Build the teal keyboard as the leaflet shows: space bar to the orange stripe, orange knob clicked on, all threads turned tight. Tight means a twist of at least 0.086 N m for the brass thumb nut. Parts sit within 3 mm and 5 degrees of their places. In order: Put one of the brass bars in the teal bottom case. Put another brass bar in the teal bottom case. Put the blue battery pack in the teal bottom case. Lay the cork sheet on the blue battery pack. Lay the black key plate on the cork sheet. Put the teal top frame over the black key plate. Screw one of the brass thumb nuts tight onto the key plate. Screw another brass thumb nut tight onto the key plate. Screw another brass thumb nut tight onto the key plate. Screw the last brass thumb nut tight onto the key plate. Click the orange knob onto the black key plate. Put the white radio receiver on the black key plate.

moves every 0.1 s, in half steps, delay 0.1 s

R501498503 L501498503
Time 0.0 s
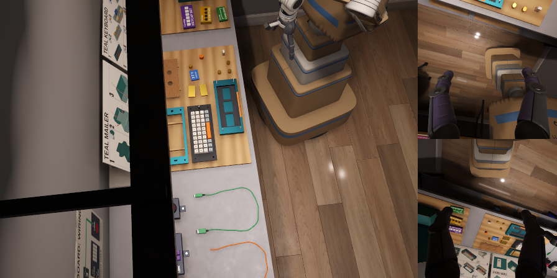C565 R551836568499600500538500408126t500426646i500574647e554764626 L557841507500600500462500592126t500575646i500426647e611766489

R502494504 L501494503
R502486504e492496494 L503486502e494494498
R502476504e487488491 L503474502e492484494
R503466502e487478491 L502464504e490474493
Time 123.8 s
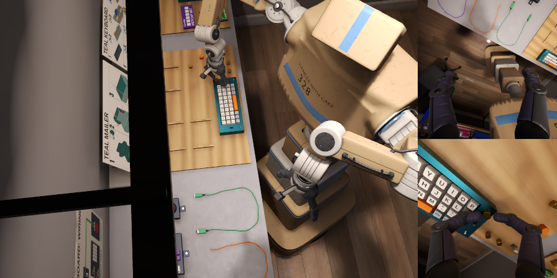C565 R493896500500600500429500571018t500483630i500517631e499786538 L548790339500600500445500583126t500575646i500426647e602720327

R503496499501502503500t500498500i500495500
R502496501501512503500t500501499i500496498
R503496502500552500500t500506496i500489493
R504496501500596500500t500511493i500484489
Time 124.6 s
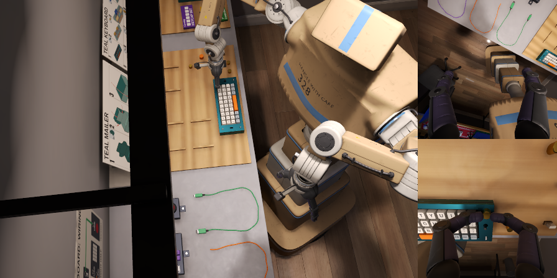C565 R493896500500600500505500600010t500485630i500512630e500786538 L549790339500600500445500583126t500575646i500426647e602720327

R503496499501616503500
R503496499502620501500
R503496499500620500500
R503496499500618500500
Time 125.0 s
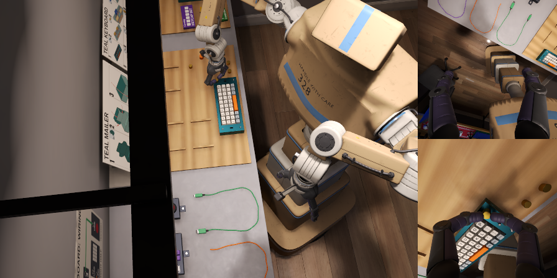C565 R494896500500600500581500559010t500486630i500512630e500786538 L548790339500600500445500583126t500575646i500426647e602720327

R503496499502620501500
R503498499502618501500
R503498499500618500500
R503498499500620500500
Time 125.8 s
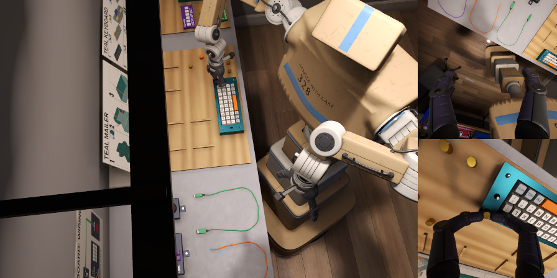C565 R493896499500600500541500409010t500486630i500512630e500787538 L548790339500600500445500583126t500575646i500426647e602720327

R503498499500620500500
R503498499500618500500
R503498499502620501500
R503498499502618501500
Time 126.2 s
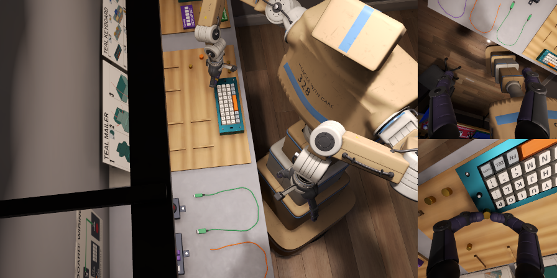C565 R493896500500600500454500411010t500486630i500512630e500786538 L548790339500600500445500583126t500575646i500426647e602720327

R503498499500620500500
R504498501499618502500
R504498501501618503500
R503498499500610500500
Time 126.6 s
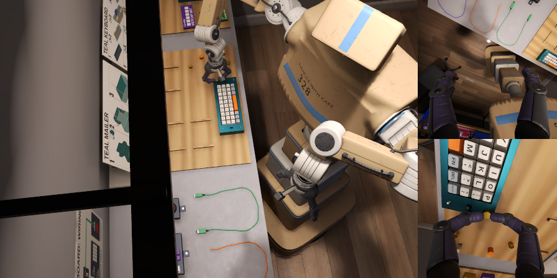C565 R493896500500600500402500480010t500486630i500512630e500787539 L548790339500600500445500583126t500575646i500426647e602720327

R503498499500568500500
hold
R503498499500504500500
hold
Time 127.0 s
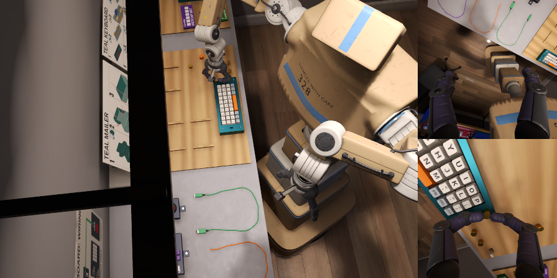C565 R493896500500600500405500532010t500486630i500512630e500787539 L549790339500600500445500583126t500575646i500426647e602720327

hold
Rt500509494i500486492
R503498499499496502500t500503498i500495498
R503498499499490502500t500499500i500501500
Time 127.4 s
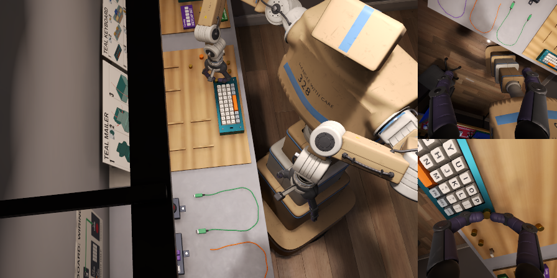C565 R493896500500600500405500532010t500486630i500512630e500787539 L548790339500600500445500583126t500575646i500426647e602720327

R503498499500478500500t500497500i500503500
R503498499500440500500t500495500i500505500
R501498498500404500500
R501498498500386500500
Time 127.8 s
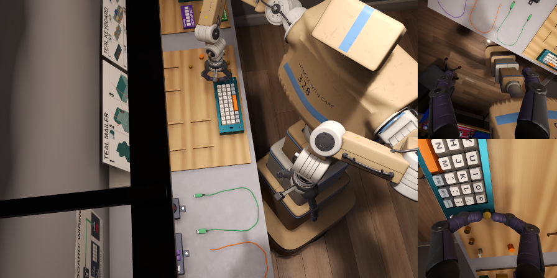C565 R493896500500600499400500500017t500482630i500515630e501787539 L548790339500600500445500583126t500575646i500426647e602720327

R504496498500384500500
R504496498500384500500t500501500
R503498499500384500500t500501500e491496492
R503498499500382500500
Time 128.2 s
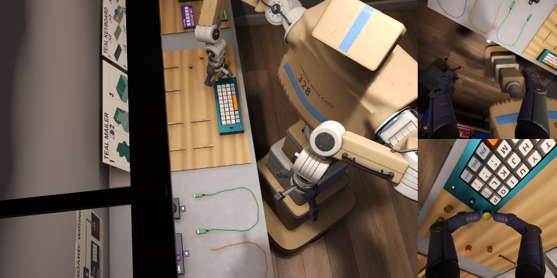C565 R493896500500600500436500423019t500481630i500517631e500787539 L549790339500600500445500583126t500575646i500426647e602720327

R503496499500382500500
R504498501501384498500
R503498499500380500500
R503498499500382500500
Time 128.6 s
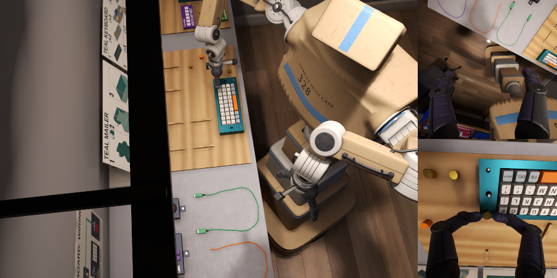C565 R493896500500600500519500402019t500482630i500517631e500786538 L548790339500600500445500583126t500575646i500426647e602720327

R504496501500382500500
R504496501500382500500
R503498499500384500500
R503498499500382500500
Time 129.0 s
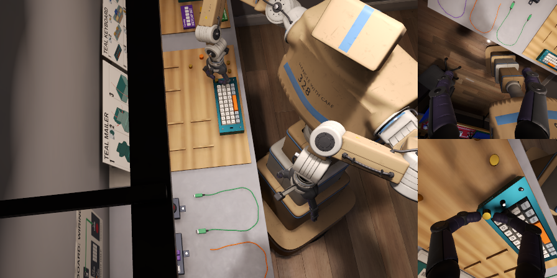C565 R494896500499600500588500452019t500482630i500517631e500786538 L548790339500600500445500583126t500575646i500426647e602720327

R503496499500382500500
R502496501500384500500
R502498501501382498500
R502498501500382500500
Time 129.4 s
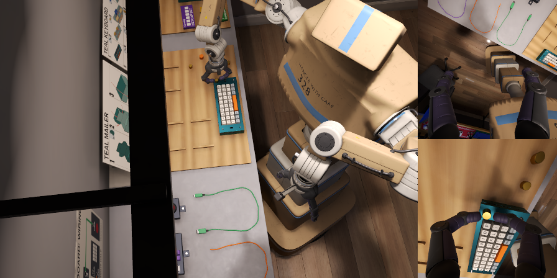C565 R494896500500600500592500539019t500482630i500517631e500786538 L548790339500600500445500583126t500575646i500426647e602720327

R502496501500384500500
R502496501500384500500
R503498499498384499500e493494495
R503498499500382500500
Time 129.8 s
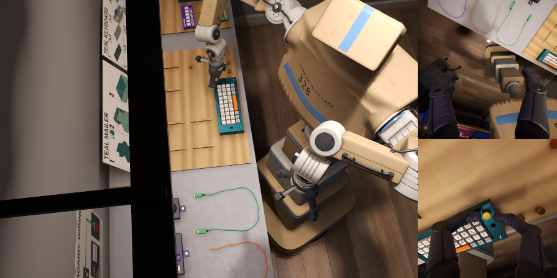C565 R494896500500600500528500596019t500482630i500517631e500786538 L548790339500600500445500583126t500575646i500426647e602720327

R501496498500384500500
R503498499500382500500
R500498500500390500500
R502496501500432500500
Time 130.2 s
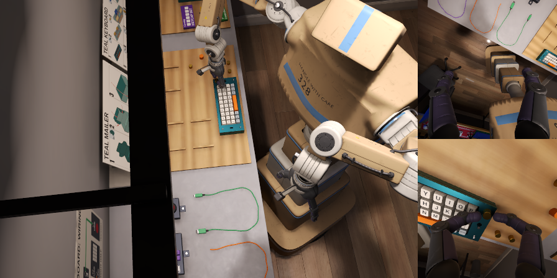C565 R493896500499600500444500583019t500482630i500517631e499786538 L548790339500600500445500583126t500575646i500426647e602720327

R503496499500476500500
hold
hold
R503498499500502500500t500505500i500495500
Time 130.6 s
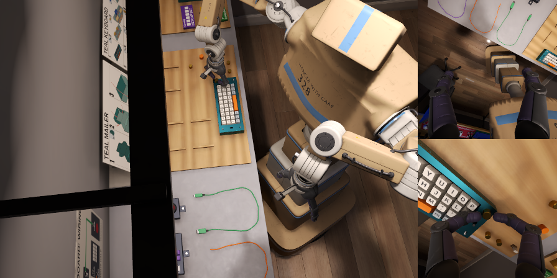C565 R493896500499600500429500570019t500482630i500517631e499786538 L548790339500600500445500583126t500575646i500426647e602720327

hold
R503496499500502500500i500495500
R502496501500512500500t500498500i500495500
R502496501500552500500t500502498i500493496
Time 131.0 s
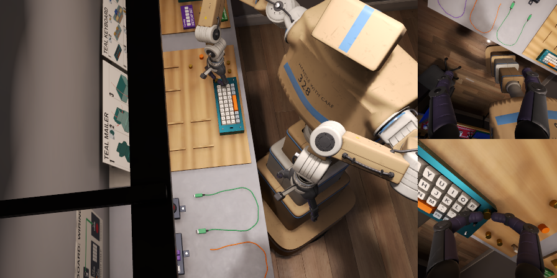C565 R493896500500600500430500572012t500485630i500514631e499786538 L549790339500600500445500583126t500575646i500426647e602720327

R503496499500594500500t500508495i500487492
R506496499500614500500t500513493i500483488
R506496499502618501500t500511493
R504496501502620501500t500512493i500482489
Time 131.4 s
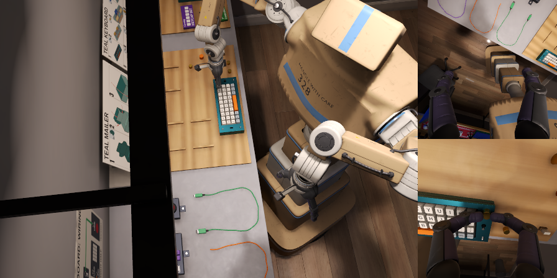C565 R493896500500600500492500600010t500485630i500512630e499786538 L548790339500600500445500583126t500575646i500426647e602720327

R503496499501620503500
R503496499501620503500
R503496499500620500500t500512493
R503496499500618500500
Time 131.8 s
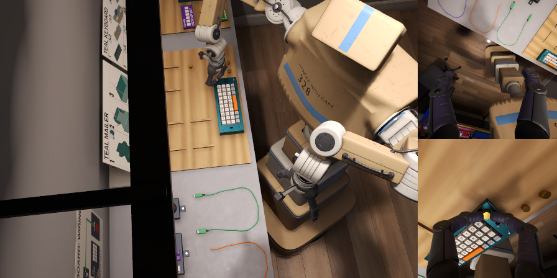C565 R494896500500600500574501568010t500486630i500512631e500786538 L549790339500600500445500583126t500575646i500426647e602720327

R503496499502618501500
R503496499502618501500e495500494
R503498499502618501500
R503498499500620500500
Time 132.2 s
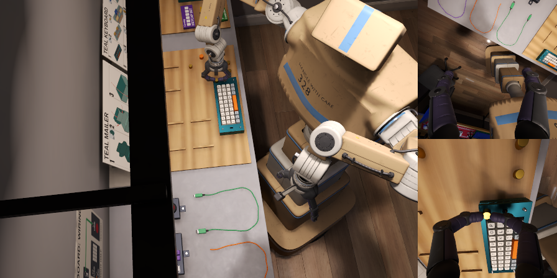C565 R494896500500600500599500486010t500486630i500512631e500786538 L548790339500600500445500583126t500575646i500426647e602720327

R503498499499620502500
R503498499502618501500
R503498499502618501500
R503498499500620500500
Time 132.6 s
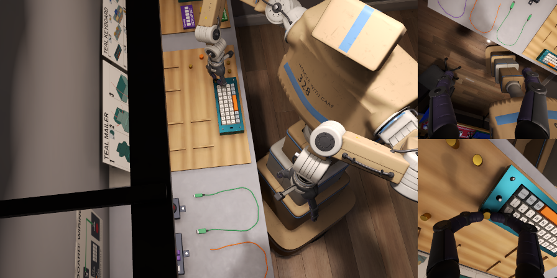C565 R493896500500600500551500414010t500486630i500512631e500786538 L548790339500600500445500583126t500575646i500426647e602720327

R503498499499620502500
R503498499500616500500
R503498499500616500500
R503498499502618501500
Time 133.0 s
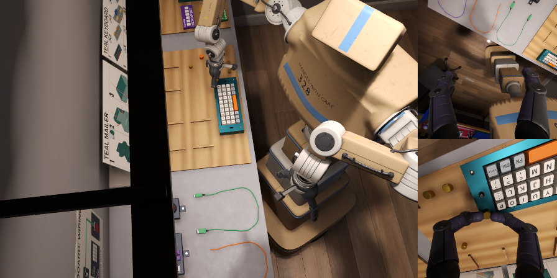C565 R493896500500600500464500407010t500486630i500512631e500787539 L548790339500600500445500583126t500575646i500426647e602720327

R502498501502618501500e495498497
R502498501499620502500
R502498501499616502500
R502498501502620501500
